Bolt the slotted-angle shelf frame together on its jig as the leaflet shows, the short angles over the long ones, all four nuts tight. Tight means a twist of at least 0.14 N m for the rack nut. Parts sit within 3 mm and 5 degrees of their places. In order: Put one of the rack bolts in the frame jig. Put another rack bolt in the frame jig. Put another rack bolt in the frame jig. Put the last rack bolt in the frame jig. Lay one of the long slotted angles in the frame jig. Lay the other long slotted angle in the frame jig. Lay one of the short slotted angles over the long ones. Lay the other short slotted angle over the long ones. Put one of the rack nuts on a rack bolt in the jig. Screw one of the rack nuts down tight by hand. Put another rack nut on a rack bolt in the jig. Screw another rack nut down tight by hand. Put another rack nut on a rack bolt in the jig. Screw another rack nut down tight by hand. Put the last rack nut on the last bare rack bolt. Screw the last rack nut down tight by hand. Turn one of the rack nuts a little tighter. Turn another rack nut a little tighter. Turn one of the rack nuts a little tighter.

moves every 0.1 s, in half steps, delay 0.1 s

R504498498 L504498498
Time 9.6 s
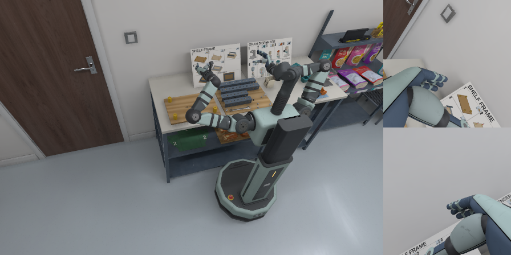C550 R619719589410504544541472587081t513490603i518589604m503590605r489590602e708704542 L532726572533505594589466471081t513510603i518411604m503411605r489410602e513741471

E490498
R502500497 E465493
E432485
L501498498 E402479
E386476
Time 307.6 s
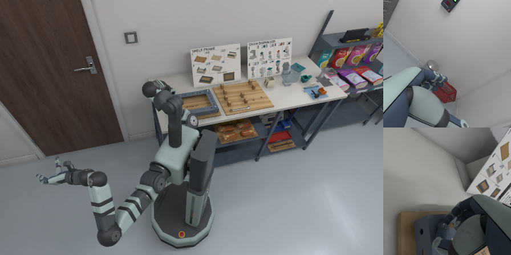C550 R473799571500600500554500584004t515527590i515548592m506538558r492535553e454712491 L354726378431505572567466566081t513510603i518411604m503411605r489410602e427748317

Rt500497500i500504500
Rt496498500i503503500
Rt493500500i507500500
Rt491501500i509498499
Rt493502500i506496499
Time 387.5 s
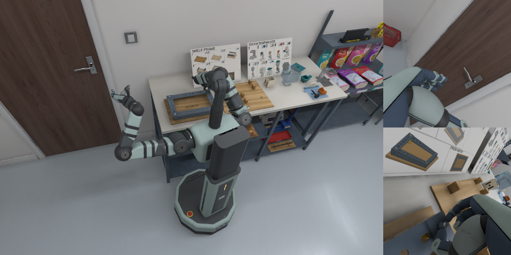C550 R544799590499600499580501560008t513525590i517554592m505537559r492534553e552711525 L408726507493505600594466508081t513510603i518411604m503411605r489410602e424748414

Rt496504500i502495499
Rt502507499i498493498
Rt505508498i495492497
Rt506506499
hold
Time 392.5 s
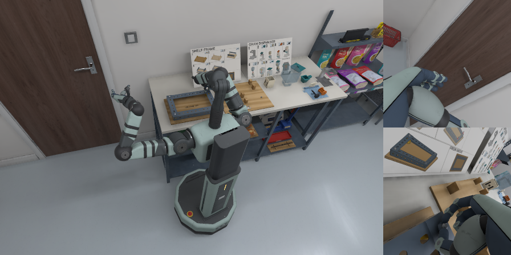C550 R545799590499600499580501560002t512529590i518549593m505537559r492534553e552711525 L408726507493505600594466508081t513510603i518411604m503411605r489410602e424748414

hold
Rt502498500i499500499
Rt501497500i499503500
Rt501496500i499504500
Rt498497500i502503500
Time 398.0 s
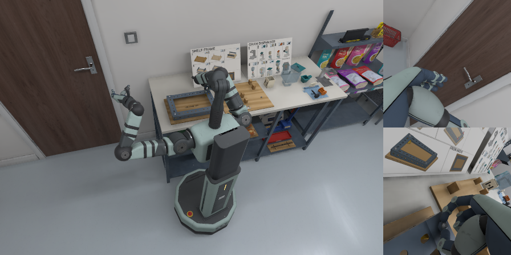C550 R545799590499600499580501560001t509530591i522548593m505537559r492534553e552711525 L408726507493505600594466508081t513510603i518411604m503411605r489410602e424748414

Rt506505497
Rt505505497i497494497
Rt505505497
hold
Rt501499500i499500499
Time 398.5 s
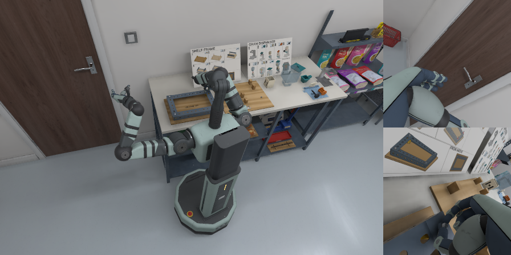C550 R545799590499600499580501560002t514529590i516550593m505537559r492534553e552711525 L408726507493505600594466508081t513510603i518411604m503411605r489410602e424748414

Rt501497499i499503499
Rt501496499i500504499
Rt499497500i501503500
Rt494499501i505501500
Rt490501501i508498500
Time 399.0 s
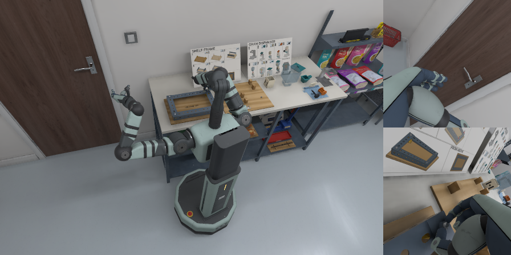C550 R544799590499600499580501560008t515525589i515553592m505537559r492534553e552711525 L408726507493505600594466508081t513510603i518411604m503411605r489410602e424748414

Rt490502500i509497500
Rt495503499i505496499
Rt501505499i500494499
Rt505508499i496492498
Rt505508499i495492498
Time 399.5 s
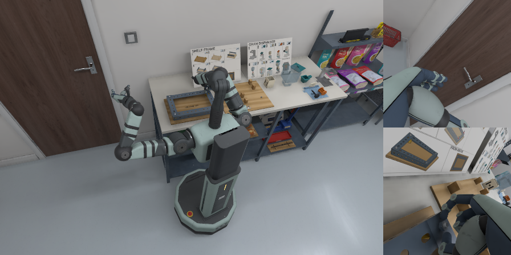C550 R544799590499600499580501560003t506528589i524549592m505537559r492534553e552711525 L408726507493505600594466508081t513510603i518411604m503411605r489410602e424748414

Rt505504499
Ri496495497
hold
Rt505505497i496494496
Rt506505497i497494496
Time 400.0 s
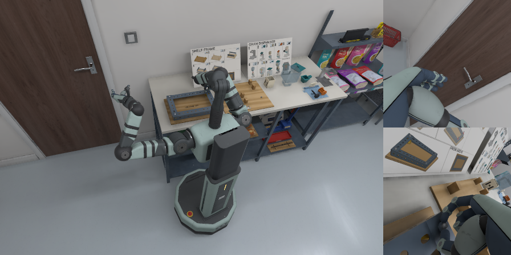C550 R545799591499600500580501560001t509529591i521548593m505537559r492534553e552711525 L408726507493505600594466508081t513510603i518411604m503411605r489410602e424748414

Ri497494496
Rt505505497i498494496
hold
hold
Rt501497500i498501499
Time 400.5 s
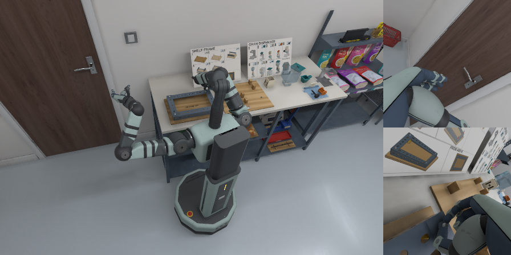C550 R545799590499600499580501560002t515529590i516550593m505537559r492534553e552711525 L408726507493505600594466508081t513510603i518411604m503411605r489410602e424748414

Rt502496500i499504500
Rt500496500
Rt496498500i503502500
Rt492500500i507499499
Rt490501500i509497499
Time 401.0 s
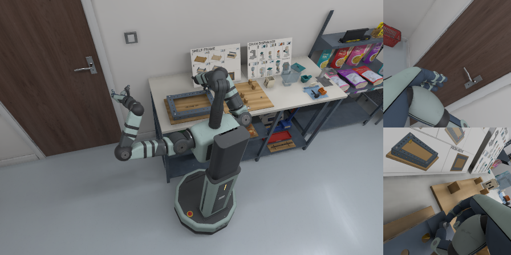C550 R544799590499600499580501560008t514525590i516553592m505537559r492534553e552711525 L408726507493505600594466508081t513510603i518411604m503411605r489410602e424748414

Rt493502500i507496500
Rt498504500i502495500
Rt503507499i497493498
Rt505509498i495492497
Rt505506499
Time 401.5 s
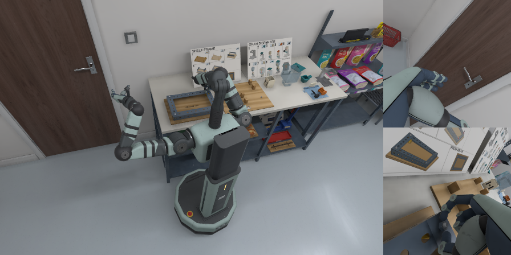C550 R544799590499600499580501560001t507529590i523548592m505537559r492534553e552711525 L408726507493505600594466508081t513510603i518411604m503411605r489410602e424748414

hold
Rt505504498i496494497
Rt506504498
Rt506504497i496494496
Ri496494496
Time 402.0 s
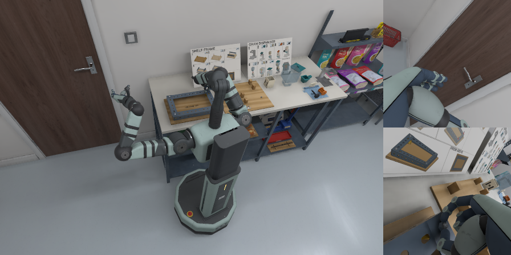C550 R544799591499600500580501560001t510529591i521549593m505537559r492534553e552711525 L408726507493505600594466508081t513510603i518411604m503411605r489410602e424748414

Rt505506497
Rt504506497
hold
Rt501498500i499500499
Rt501497500i499503499
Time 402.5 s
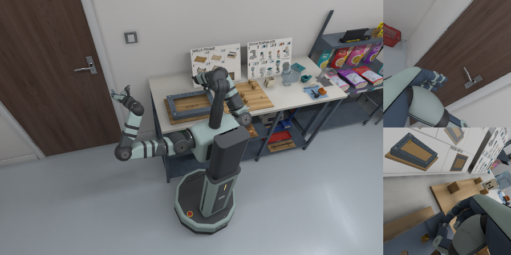C550 R545799590499600499580501560003t515528590i516550593m505537559r492534553e552711525 L408726507493505600594466508081t513510603i518411604m503411605r489410602e424748414

Rt501496500i499504499
Rt498497500i502503500
Rt493499500i505501500
Rt490501500i509498500
Rt490502500i508497500
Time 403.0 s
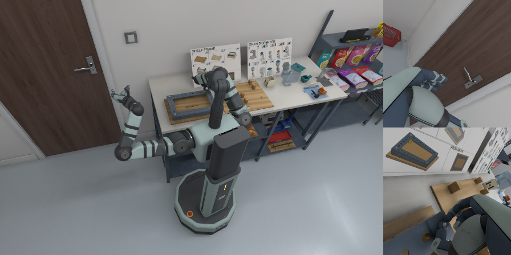C550 R544799590499600499580501560008t514525590i517553592m505537559r492534553e552711525 L408726507493505600594466508081t513510603i518411604m503411605r489410602e424748414

Rt495503500i504495499
Rt501506499i498493498
Rt505508499i495492498
Rt506507499i495493498
hold
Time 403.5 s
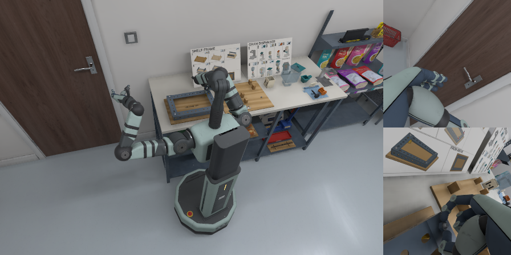C550 R544799591499600500580501560000t507530589i523548592m505537559r492534553e552711525 L408726507493505600594466508081t513510603i518411604m503411605r489410602e424748414

Rt505504498i497494497
Rt505504497
Rt506504497i497494496
Rt506505497i497494496
Ri496494496
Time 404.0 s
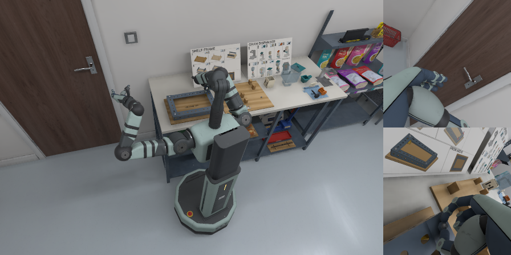C550 R545799591499600500580501560002t510529590i520549593m505537559r492534553e552711525 L408726507493505600594466508081t513510603i518411604m503411605r489410602e424748414

Rt504506497
Rt503506497
Rt501499500i499499499
Rt501497500i499502499
Rt501496500i499504500
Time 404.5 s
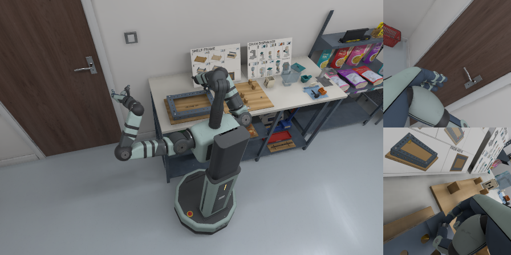C550 R545799590499600499580501560003t515528590i515550593m505537559r492534553e552711525 L408726507493505600594466508081t513510603i518411604m503411605r489410602e424748414

Rt499497500i500503500
Rt495498500i504502500
Rt491500500i508499500
Rt490501500i509497499
Rt494503500i506496499
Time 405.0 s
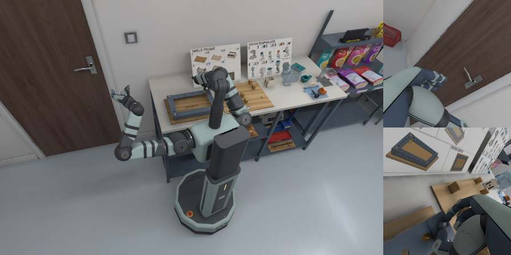C550 R544799590499600499580501560008t511525590i518553592m505537559r492534553e552711525 L408726507493505600594466508081t513510603i518411604m503411605r489410602e424748414

Rt499505500i501494499
Rt504508499i497492498
Rt505508498i495492498
R502500498t505505499
Rt505504498
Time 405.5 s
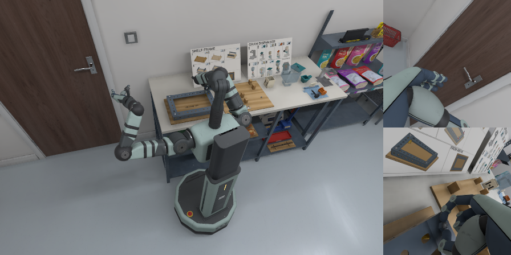C550 R544799591499600499580501560000t507530590i523547592m505537559r492534553e552711525 L408726507493505600594466508081t513510603i518411604m503411605r489410602e424748414

Rt505504498
Rt505504497i496494496
Rt506505497
Rt506505497i496494496
Ri497494496
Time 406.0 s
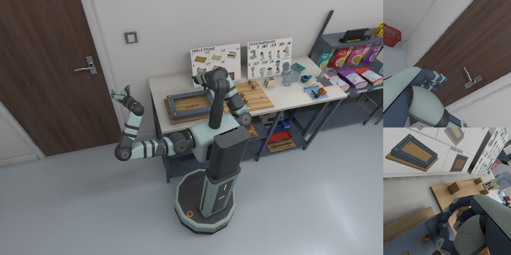C550 R544799591499600500580501560002t512528590i519549593m505537559r492534553e552711525 L408726507493505600594466508081t513510603i518411604m503411605r489410602e424748414

Rt504506497
hold
Rt501498500i500501499
Rt501496500i500504499
Rt500496500
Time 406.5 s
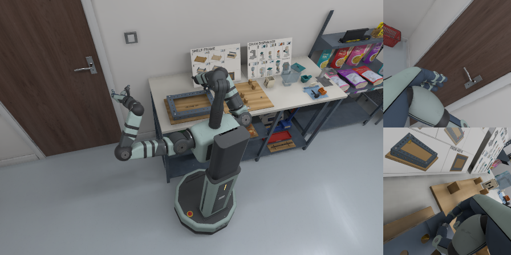C550 R545799590499600499580501560003t516528589i515550592m505537559r492534553e552711525 L408726507493505600594466508081t513510603i518411604m503411605r489410602e424748414

Rt496497500i502502500
Rt492499500i506500500
Rt490501500i509497500
Rt492503500i508496500
Rt497504500i503495500
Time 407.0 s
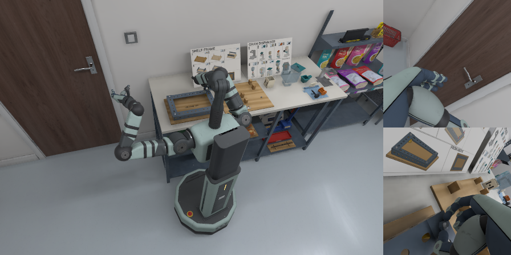C550 R544799590499600499580501560007t510525589i520553592m505537559r492534553e552711525 L408726507493505600594466508081t513510603i518411604m503411605r489410602e424748414

Rt502507499i498493498
Rt505508499i495492498
Rt505506499
Rt505504499
Ri496495497
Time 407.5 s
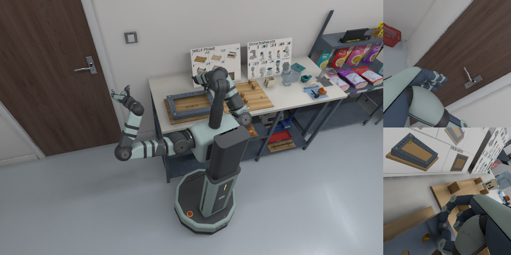C550 R544799591499600500580501560000t508530590i522547593m505537559r492534553e552711525 L408726507493505600594466508081t513510603i518411604m503411605r489410602e424748414

Rt505504498
Rt505504497i496495496
Rt505505497i496494496
Rt505505497
hold
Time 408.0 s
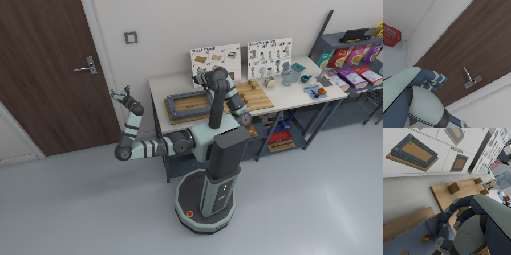C550 R544799591499600500580501560002t512529590i518550593m505537559r492534553e552711525 L408726507493505600594466508081t513510603i518411604m503411605r489410602e424748414

Rt503505498
Rt501499500i499500499
R502502498t501497500i499503499
Rt501496500i499504499
Rt498496500i501503500
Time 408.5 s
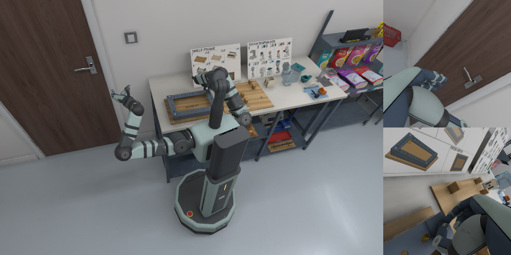C550 R545799590499600499580501560004t516528590i515551592m505537559r492534553e552711525 L408726507493505600594466508081t513510603i518411604m503411605r489410602e424748414

Rt494498500i505501500
Rt490500500i508498500
Rt490502500i509497500
Rt495503500i505495500
Rt500506500i500494499
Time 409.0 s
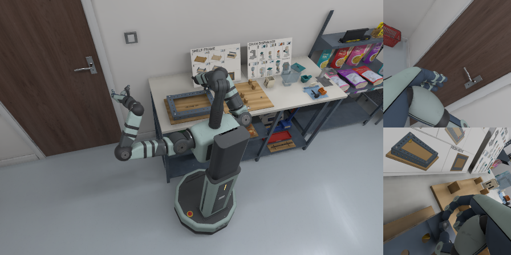C550 R544800590499600499580501560007t507525590i522552592m505537559r492534553e552711525 L408726507493505600594466508081t513510603i518411604m503411605r489410602e424748414

Rt505508499i496492498
Rt505508498i495492497
Rt505505499i496494498
Rt505504498i496495497
hold
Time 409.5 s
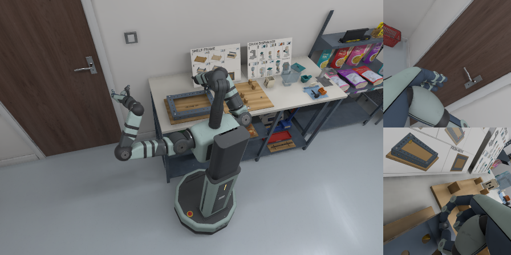C550 R544799591499600500580501560000t508530590i522547593m505537559r492534553e552711525 L408726507493505600594466508081t513510603i518411604m503411605r489410602e424748414

Rt506504497i496495496
Rt506505497
Ri496494496
Rt505506497
hold
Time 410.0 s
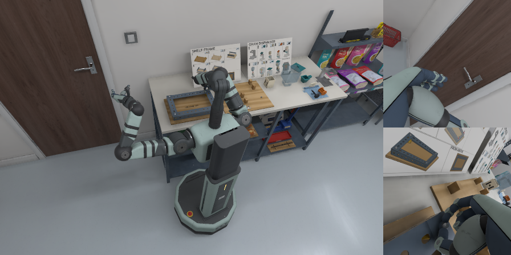C550 R545799591500600499580501560002t513528590i518550593m505537559r492534553e552711525 L408726507493505600594466508081t513510603i518411604m503411605r489410602e424748414

hold
Rt501498500i500502500
Rt501496500i499504500
Rt500496500
Rt496497500i503502499
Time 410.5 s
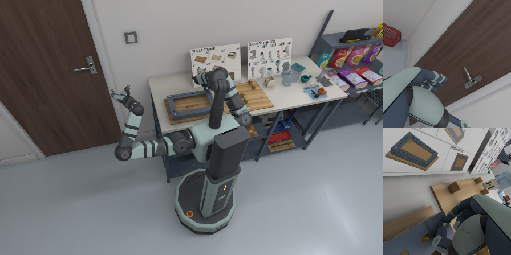C550 R545800590499600499580501560006t516526590i515552593m505537559r492534553e552711525 L408726507493505600594466508081t513510603i518411604m503411605r489410602e424748414

Rt491500500i507499499
Rt489502500i509497499
Rt492503500i507496500
Rt498504499i502495499
Rt503507499i497493499
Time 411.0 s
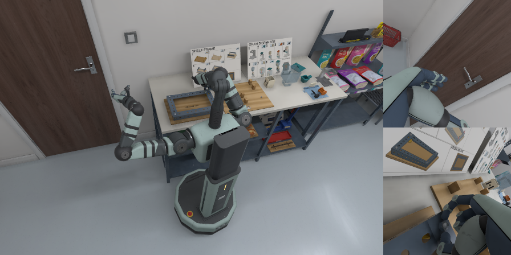C550 R544800590499600499580501560004t505527590i524550592m505537559r492534553e552711525 L408726507493505600594466508081t513510603i518411604m503411605r489410602e424748414

Rt505508498i495492497
Rt505505499i496494498
Rt506504499
Rt506504498
Rt506504498i496494497
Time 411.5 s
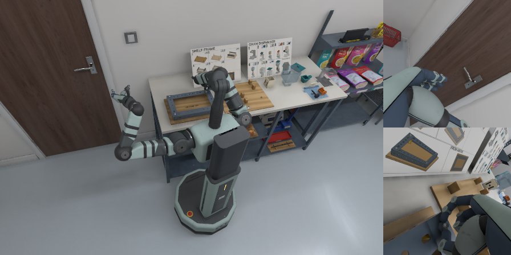C550 R544799591499600499580501560000t508530590i522548593m505537559r492534553e552711525 L408726507493505600594466508081t513510603i518411604m503411605r489410602e424748414

Rt506505497
Ri496494496
Rt505505497i497494496
hold
Rt504505498
